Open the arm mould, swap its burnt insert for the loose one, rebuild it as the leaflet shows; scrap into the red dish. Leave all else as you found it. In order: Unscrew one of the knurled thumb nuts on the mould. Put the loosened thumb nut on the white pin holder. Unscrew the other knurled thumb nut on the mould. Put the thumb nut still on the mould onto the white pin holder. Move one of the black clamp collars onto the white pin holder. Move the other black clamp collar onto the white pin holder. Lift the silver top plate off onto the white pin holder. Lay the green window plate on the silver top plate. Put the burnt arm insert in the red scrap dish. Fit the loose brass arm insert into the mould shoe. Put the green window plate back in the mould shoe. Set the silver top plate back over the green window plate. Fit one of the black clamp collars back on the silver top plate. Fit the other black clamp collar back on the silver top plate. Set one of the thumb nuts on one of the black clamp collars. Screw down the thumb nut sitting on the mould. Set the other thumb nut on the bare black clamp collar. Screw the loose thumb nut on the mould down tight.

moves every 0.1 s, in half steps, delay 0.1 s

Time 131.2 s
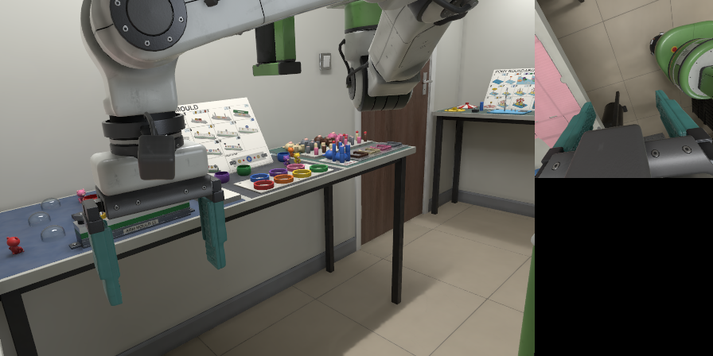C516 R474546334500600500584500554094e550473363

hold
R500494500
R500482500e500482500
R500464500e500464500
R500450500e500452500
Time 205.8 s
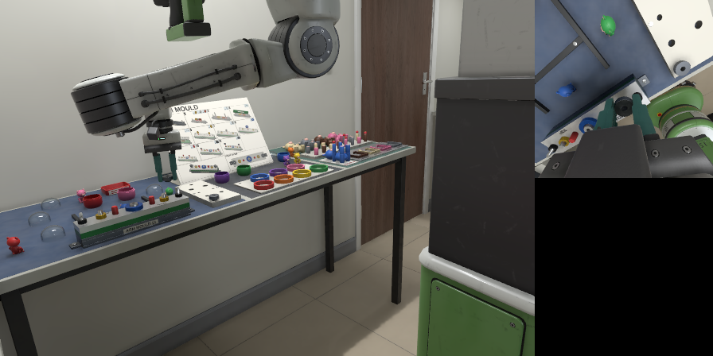C516 R430566502500600499600500510027e430507420

R557502558502592500500
R557502558500592500500e487488567
R557510558500590500500e489490567
R548536551500578500500e496508560
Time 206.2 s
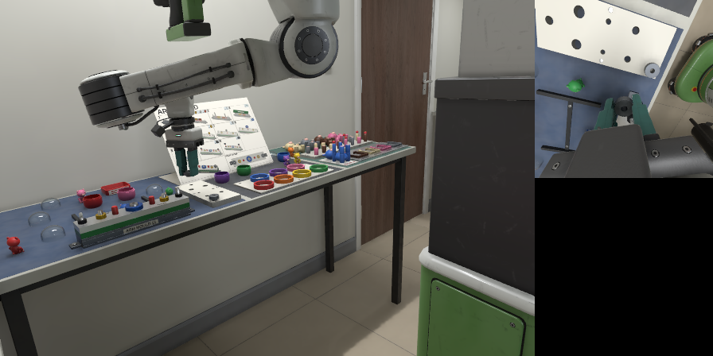C516 R442567514500600500584500446027e427505433

R538562539500562500500e502528547
R523572522502536500500e508536528
R507568507
R500552498
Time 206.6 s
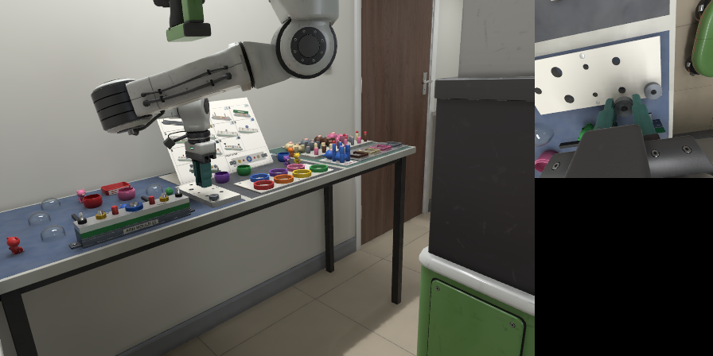C516 R447581520500600500564500424027e428512440

R500536498500500500512
R500516498
R500504500
hold
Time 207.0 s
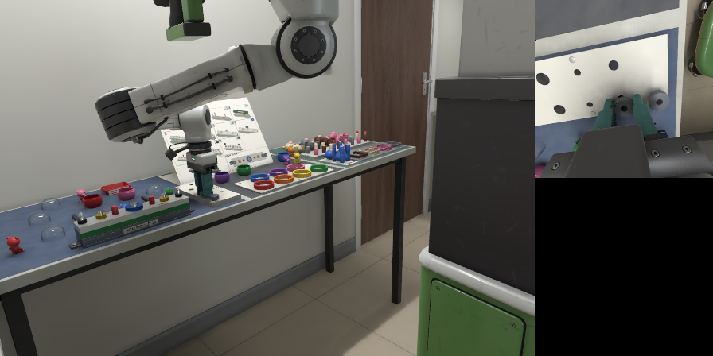C516 R447586520500600500564500423039e429515440

hold
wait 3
R498496500
hold
R500498500
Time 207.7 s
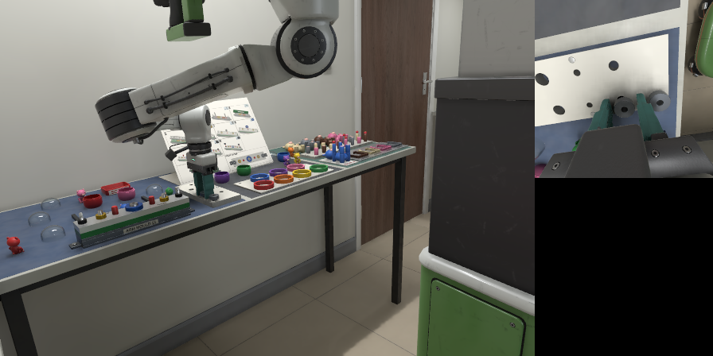C516 R447585520500600500564500423039e429514440

hold
hold
R500486500
R500470500
R500442500
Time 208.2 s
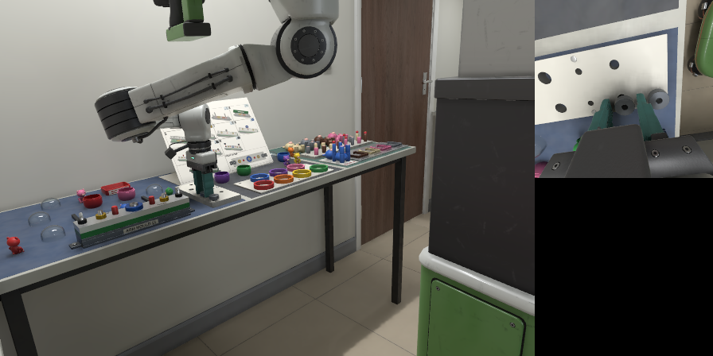C516 R447581520500600500564500423039e428513440

R497424495500498500494
R486424473e491454470
R472442449e495458444
R459468428
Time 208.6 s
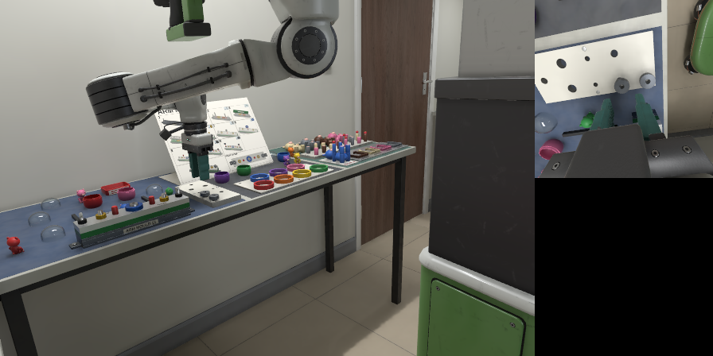C516 R444568514499600500565500424033e427504434

R455490419
R458506424
R464516437
R476530460
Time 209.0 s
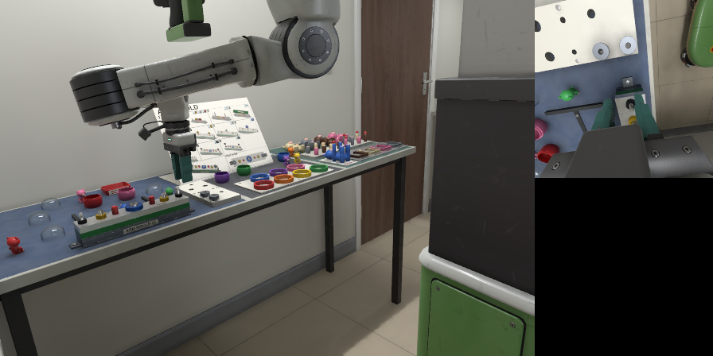C516 R435568499500600500565500424033e430504416

R487540478
R497538493e505514497
R500530498
R500518500
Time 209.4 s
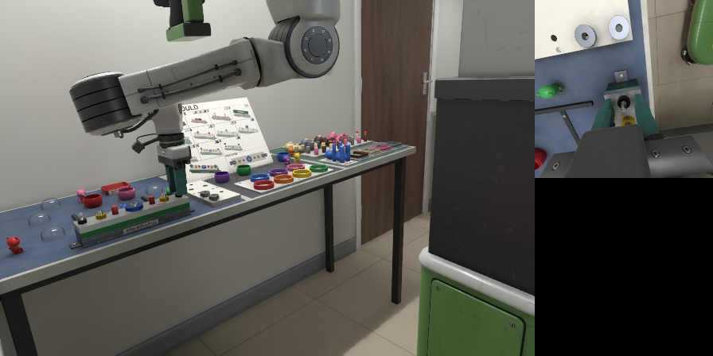C516 R434576496500600500565500424033e432507414

hold
hold
R500498500500500500467
hold
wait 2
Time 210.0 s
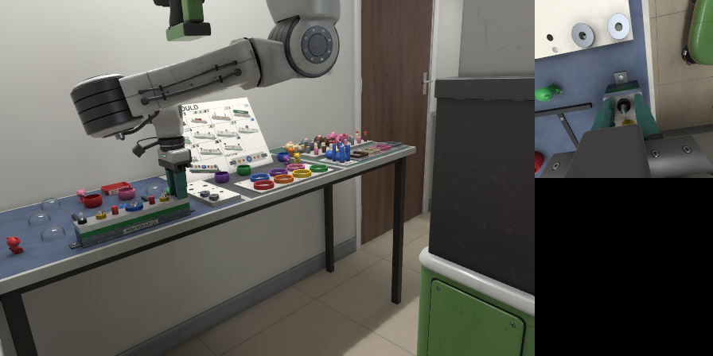C516 R434577496500600500565500424030e432508414

hold
hold
hold
hold
R502484500
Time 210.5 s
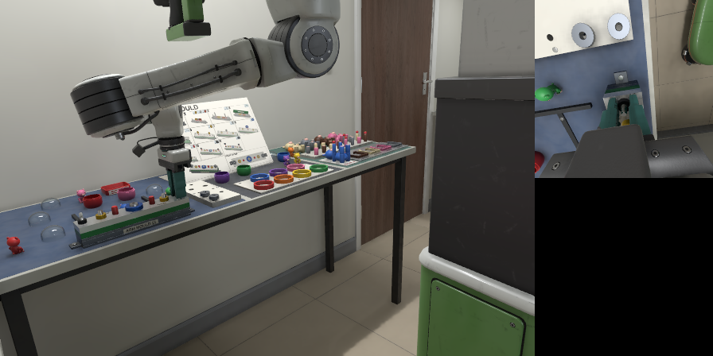C516 R434577496500600500565500424019e432508414

R502468500
R500448502
R498438512
R495452542
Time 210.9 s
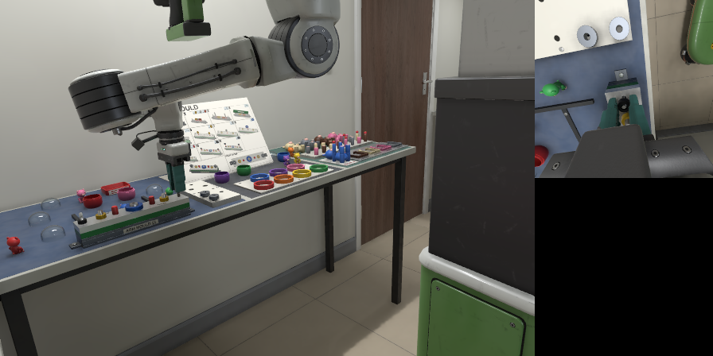C516 R433569496500600500565500424019e431503414

R490478573e479488576
R486496595e480494598
R485504603e485496605
R487506605500500500500
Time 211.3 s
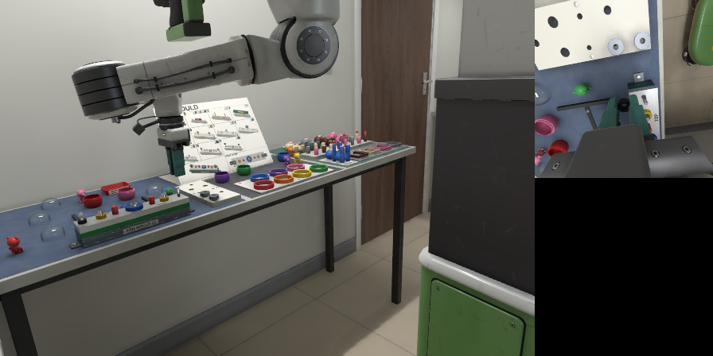C516 R431565512500600500565499424019e426501433

R487506605
R485508605
R485516601
R488542581
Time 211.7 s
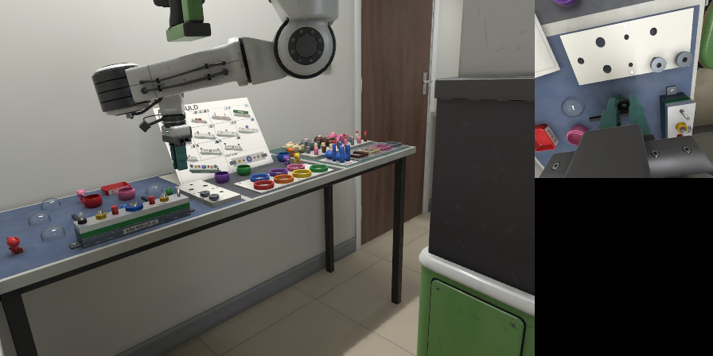C516 R428566534501600499565499424019e427503455

R492568558e517530558
R495578530e513532529
R499570508
R498552498
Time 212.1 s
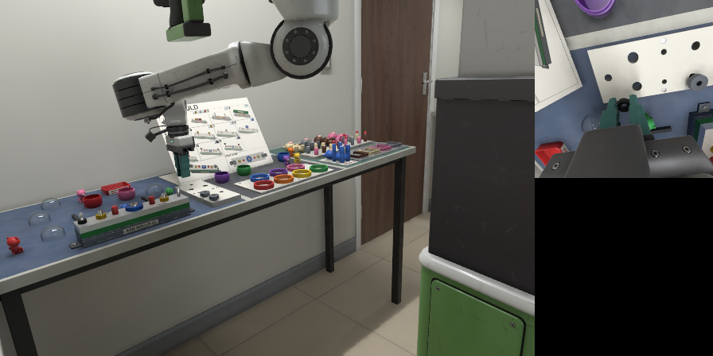C516 R426580545500600499565499424019e430509464

R500536498502502500510
R500518500
R500506500500500500500
hold
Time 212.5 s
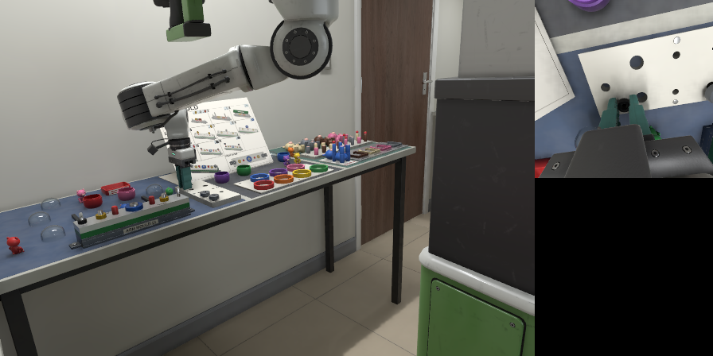C516 R426586545500600500564500423019e431512464

hold
hold
hold
hold
R500484500
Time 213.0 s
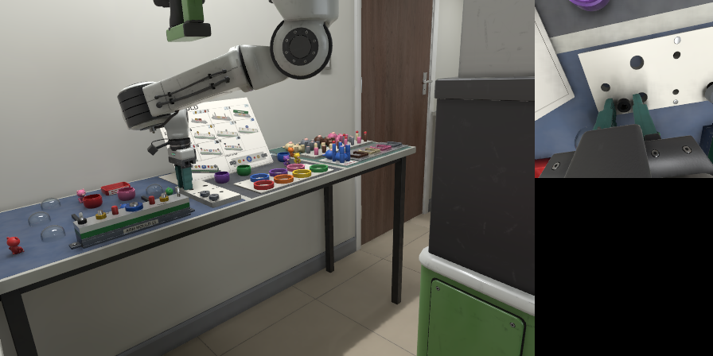C516 R426586545500600500565500424029e431512464

R498462500
R498428498
R494410487500500500504e485448483
R481422458
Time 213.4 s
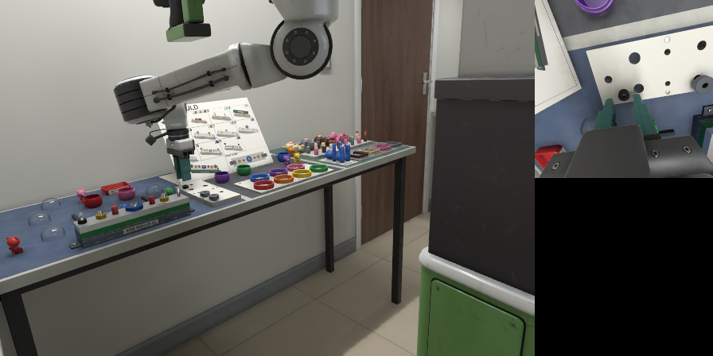C516 R426573544500600500565500424029e429506462

R466452425
R455480403
R452492397
R452498397e498494402
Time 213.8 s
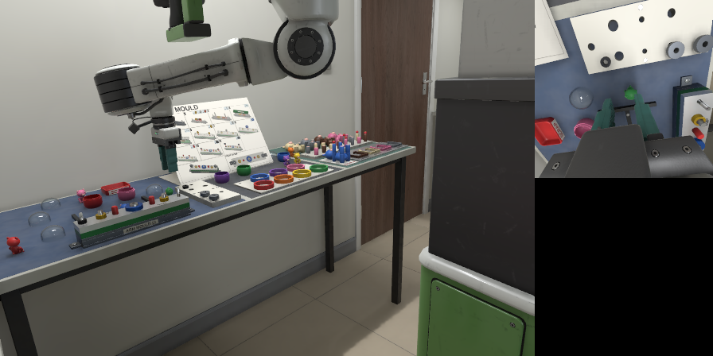C516 R416567523500600500565500424033e426503443

R452500397e504492405
R452500397e510496406
R452500397e513496411
R452500397e516494415
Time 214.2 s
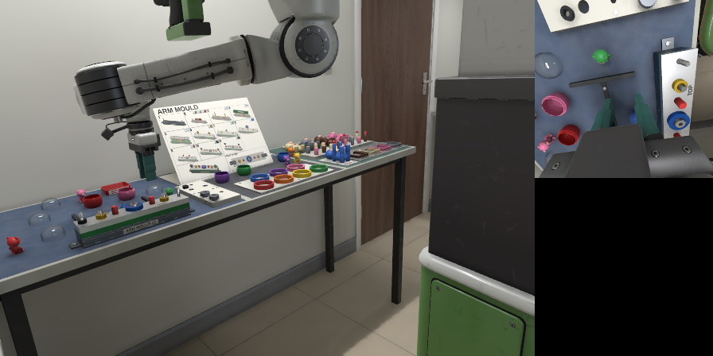C516 R406567501500600500565500424033e428501424

R450498396e521508420
R451500394e527522425
R452500397e528516430
R452500397
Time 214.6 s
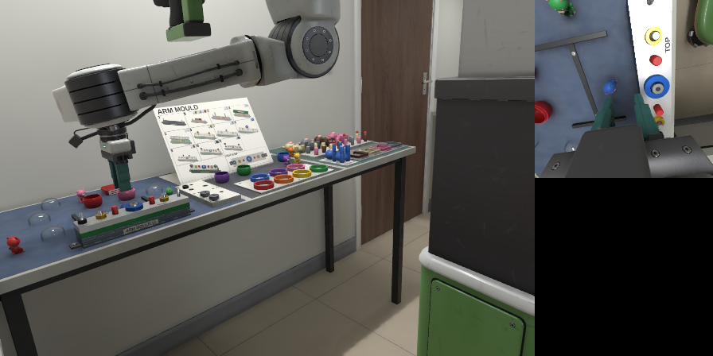C516 R397567481501600500564500424033e433504407

R452500397
R454502401
R458508410
R470524436
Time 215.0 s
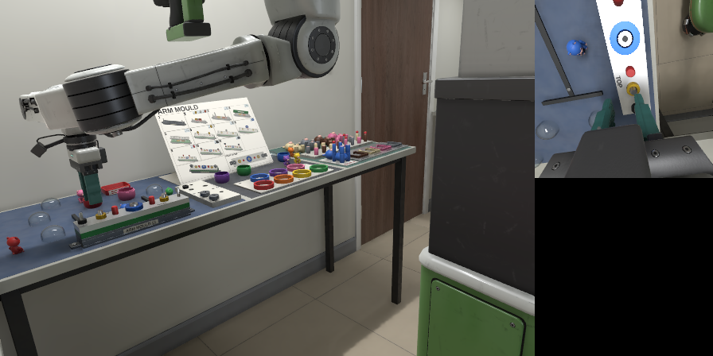C516 R388567460500600500565500424033e439504396

R484540463
R494544487e504514499
R499536496
R500520500
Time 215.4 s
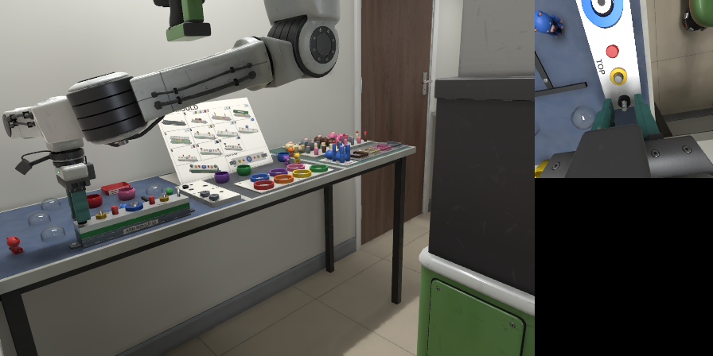C516 R386576455501600500565500424033e441508395

R500508500500500502500
hold
R500498500500500500467
hold
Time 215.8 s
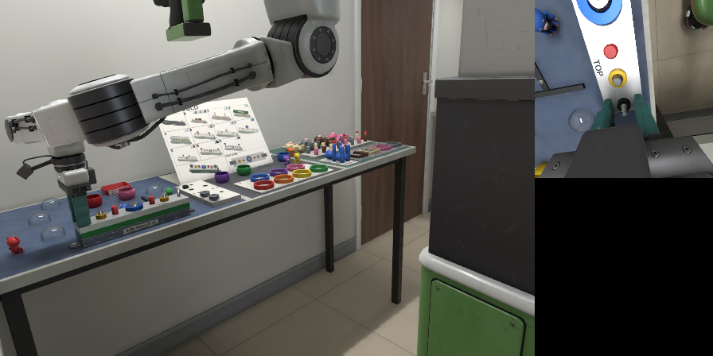C516 R386577455500600500565500424033e441508395

hold
hold
hold
hold
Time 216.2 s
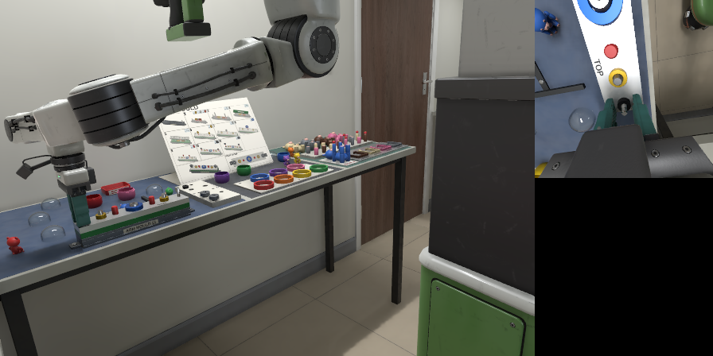C516 R386577455500600500565500424020e441508395

hold
hold
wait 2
R502482500
R502464502
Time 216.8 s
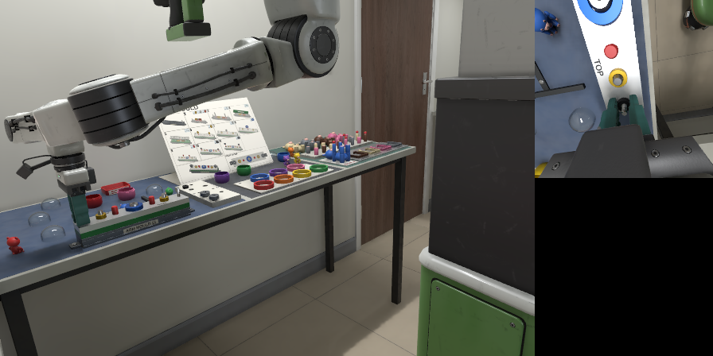C516 R386576456500600500565500424019e441508395

R503444505
R510438514
R529454545
R548480575e484492526
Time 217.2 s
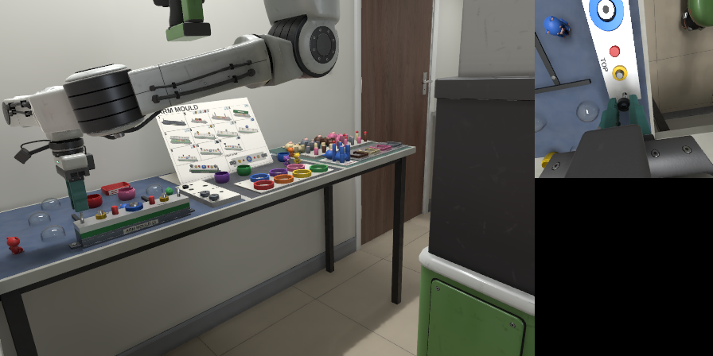C516 R388565460500600500565500424019e440503395

R560500593e477498541
R561502595
R561504595
R561504595
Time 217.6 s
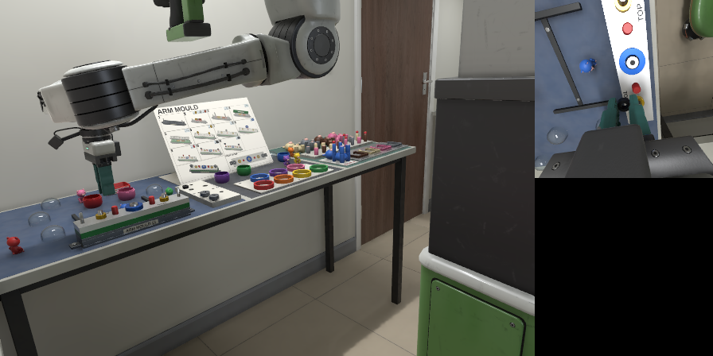C516 R399565477500600500565500424019e434503405

R561502595e477508563
R563502596e476500571
R563502596
R561504595
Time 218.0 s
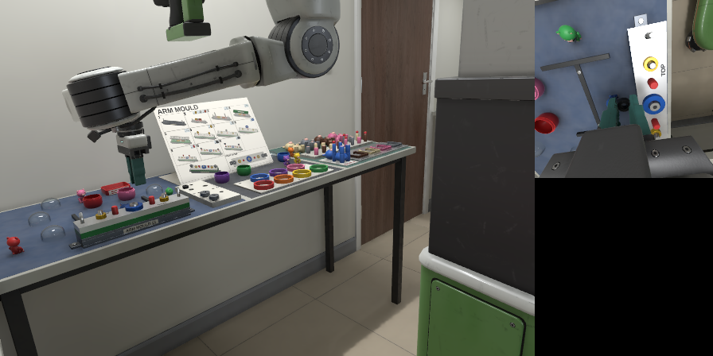C516 R412566497500600500565500424019e429505419

R561502595
R561504595
R561504595e493502592
R560508591
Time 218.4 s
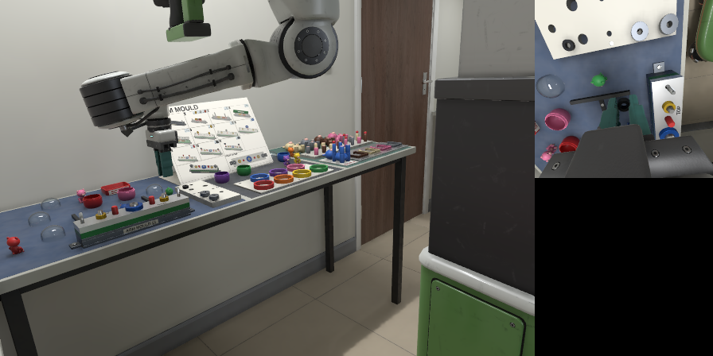C516 R426567521500600500565500424019e427507438

R552530580
R540560561
R523574534
R508574512
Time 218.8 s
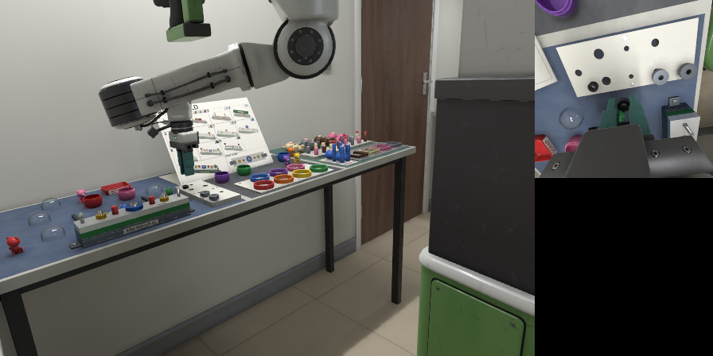C516 R434575533500600499564499424019e429513452

R500558500e508526501
R500538498500500500510
R500516500
R500506500
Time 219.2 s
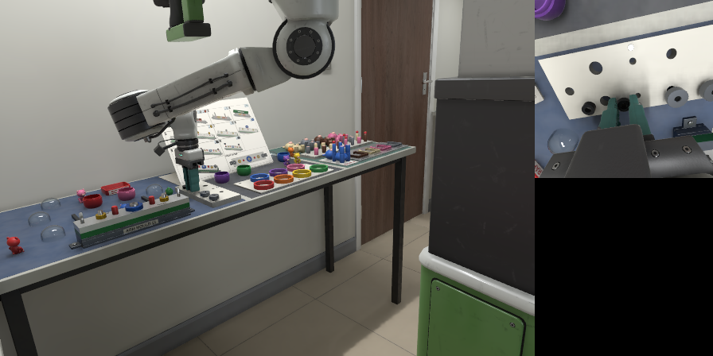C516 R435586534500600500565500424019e430517452

hold
hold
hold
hold
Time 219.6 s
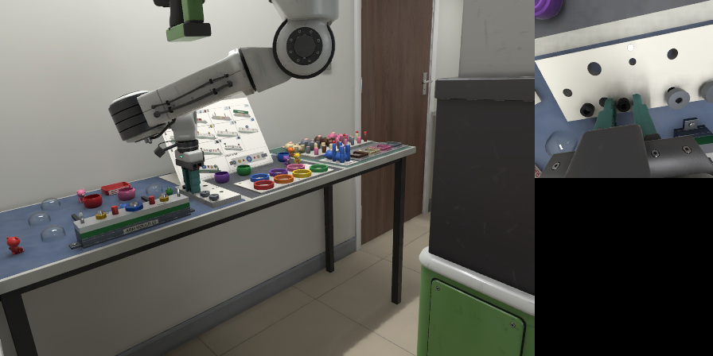C516 R435586534500600500565500424028e430517452

hold
R500484502
R500462500
R498428498
R494408487502500500540
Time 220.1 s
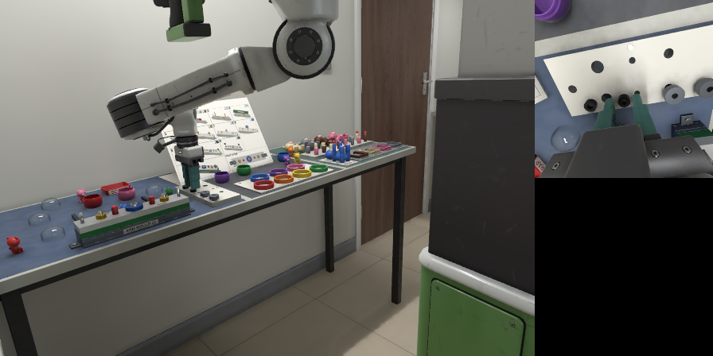C516 R435578534500600500565500424029e429513452

R481422456502500500540e486456453
R466450423500500500540e489468419
R456476401498500500540e496480402
R455490395500500500533
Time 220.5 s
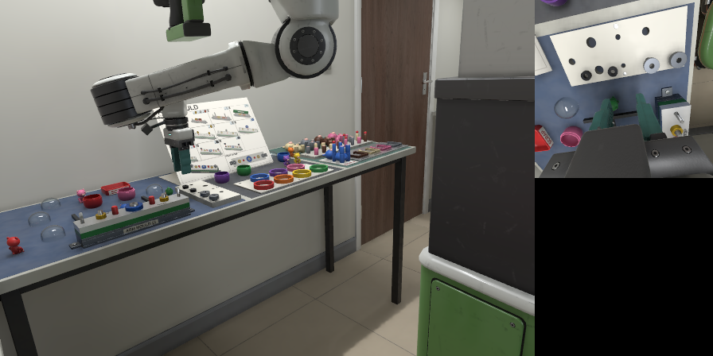C516 R427566517500600500565501424051e427506437

R453498395
R453498395
R453498395
R453496395498500500500e525488409
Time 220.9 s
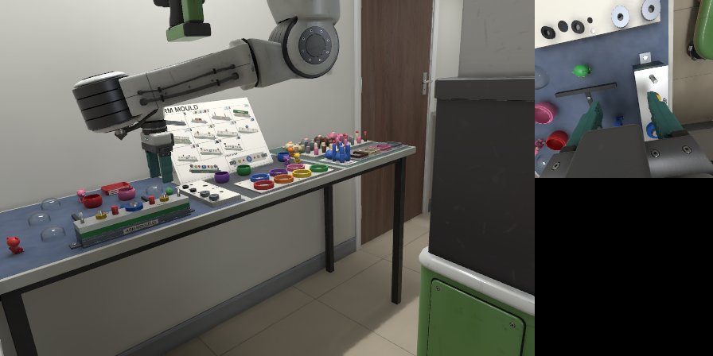C516 R419566497500600501565501424071e431506415

R454496397e528486415
R457498404e531492424
R469506428e525498447
R483512459
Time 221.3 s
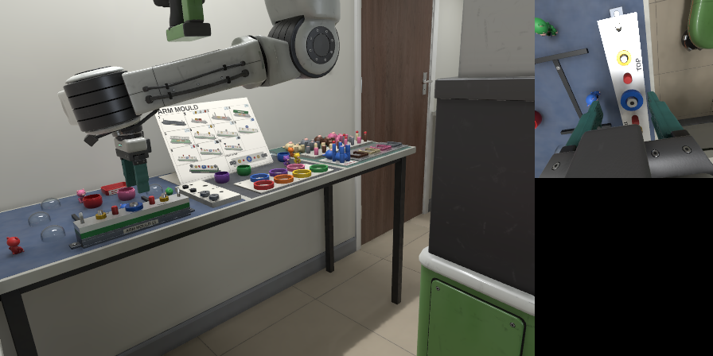C516 R410566477500600500565500424071e437505400

R492510485
hold
hold
hold
R502512500
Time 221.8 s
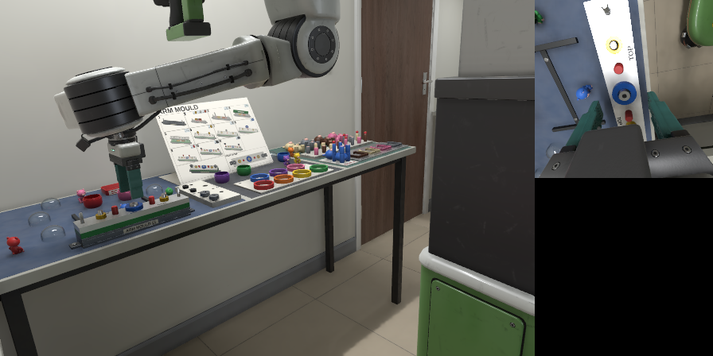C516 R409567476500600500565500424071e438505398

R502528500
R502542500
R502548500
R500546500
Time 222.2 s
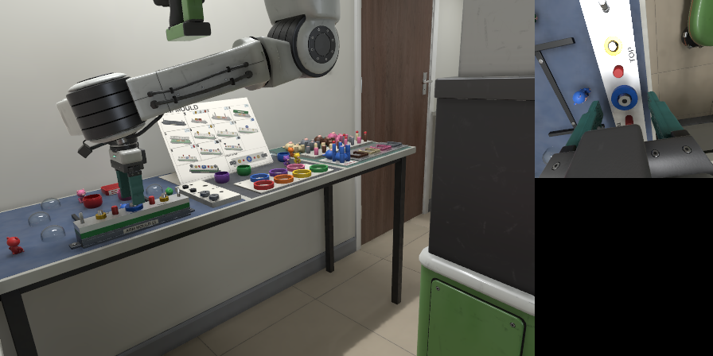C516 R410575476500600500565500424071e439510399

R500536500
R500520500
R502506500
hold
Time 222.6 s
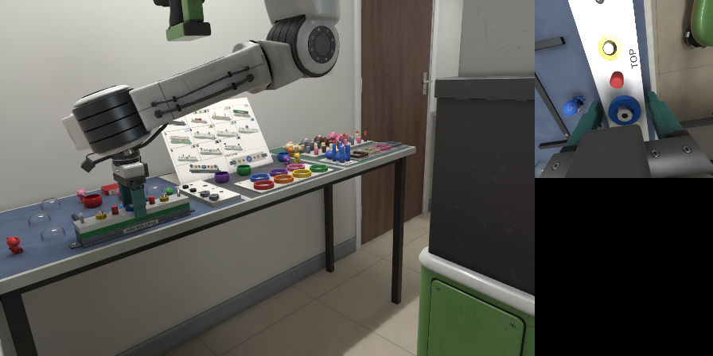C516 R410580476500600500565500424071e439513399

R500498500500500500460
R500498500500500500460
R500498500500500500460
hold
R500500500500500500460
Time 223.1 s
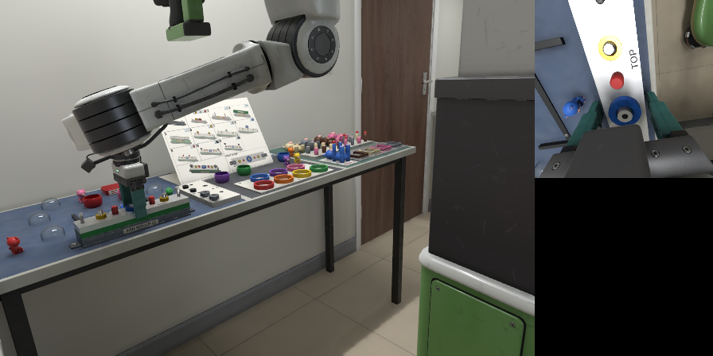C516 R410580476500600500565500424060e439513399

R500500500500500500460
R500500500500500500490
R500500500500500500490
R500500500500500500490
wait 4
R500486500
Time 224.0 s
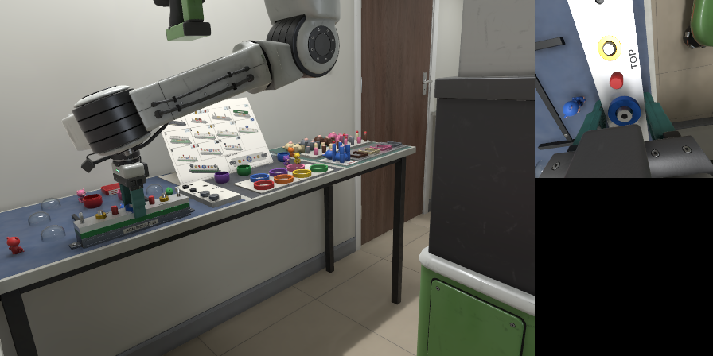C516 R410580476500600500564500424058e439513399

R500470500
R500452500e493466495
R502438500e493464495
R502436502e495470495
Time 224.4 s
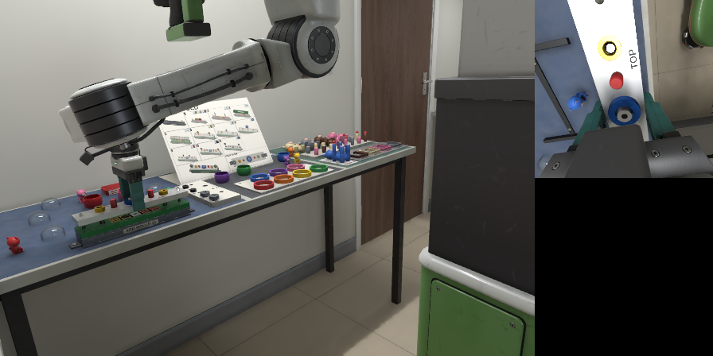C516 R410572476500600500565500424058e438508399

R503442505500496500500e494472499
R513460518500486500500e490480511
R523474532500476500500e489494518
R532488542500468500500e488504526
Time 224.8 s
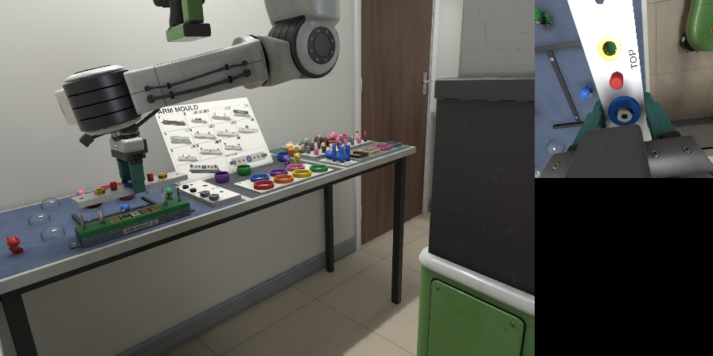C516 R412564480500600500572500430058e437504401

R535494546500464500500e487508532
R535498548500464500500e486510536
R537498549500466500500e485508540
R537498549500464500500e485508540
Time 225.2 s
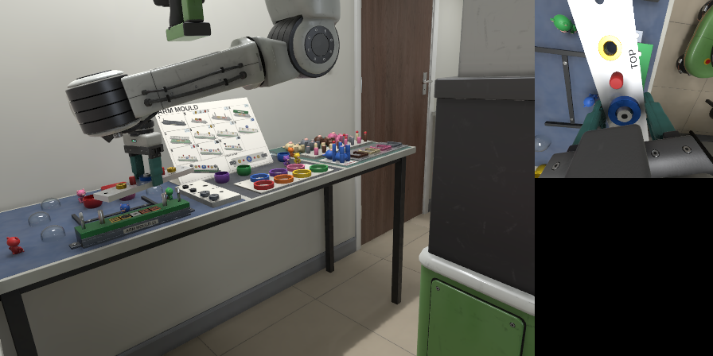C516 R421564491500600500589500455058e434507408

R535498548500464500500e487510542
R535498546500464500500e489512545
R537496547500464500500e489508543
R537496549502464500500e490510545
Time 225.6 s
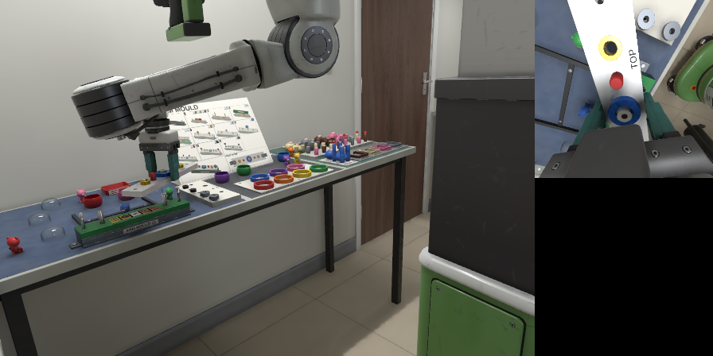C516 R427565500500600499597500477058e431509418

R535496548502464500500e492512547
R535498546500464498500e494514550
R537498547500464498500e493510552
R537498549500464500500e493506552
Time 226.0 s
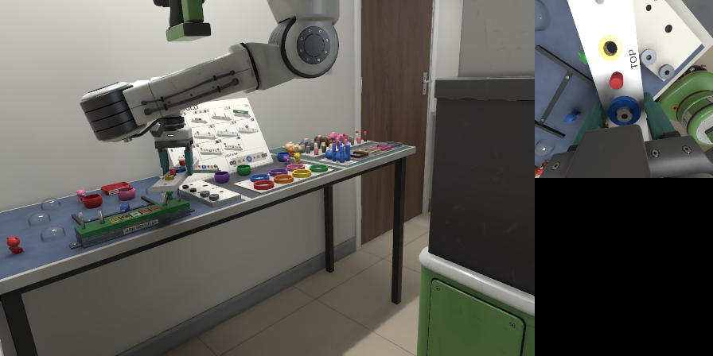C516 R434565510500600500600500505058e429512428

R535496548500464500500
R535496546500464500500
R535498546500462500500
R537498547500462500500
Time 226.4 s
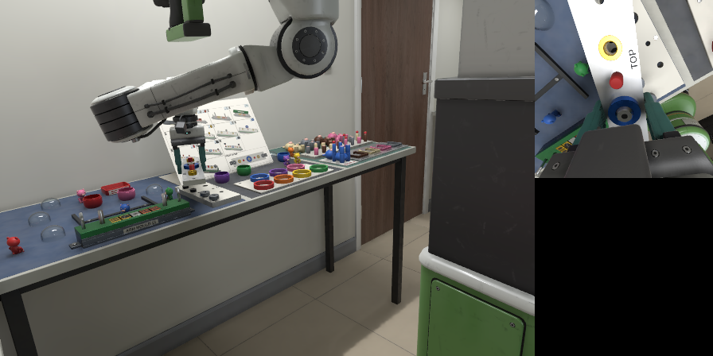C516 R441566520500600500595500532058e429514439

R537498549500464500500
R535502548502464500500
R533514546500466500500
R529542535500472500500e514526539
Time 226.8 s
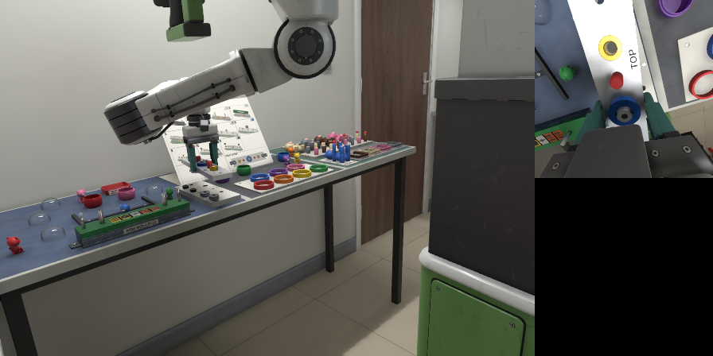C516 R449569532500600500581500558058e430518451

R520568526500480500500e516534525
R510570512500490500500e515536509
R506554503e511528498
R500534500e507518497
